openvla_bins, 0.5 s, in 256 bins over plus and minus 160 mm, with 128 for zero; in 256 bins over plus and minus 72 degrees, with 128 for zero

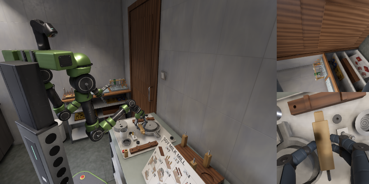R 26 308 1120, 11 99 13, -97 14 -22, 23, tips 0 -19 144, 12 21 146, -12 22 146. L -328 19 1425, 68 7 73, -25 96 15, 126, tips 0 103 127, 12 -102 129, -12 -102 129. Base. Camera 805, -1 -93 -36

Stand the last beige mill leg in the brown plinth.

172 138 86 170 162 124 17 128 128 128 128 128 128 128 128 128 128 128 128 128 128 128 255 128 128 128 128 128 128 128 128 128 128 128 128
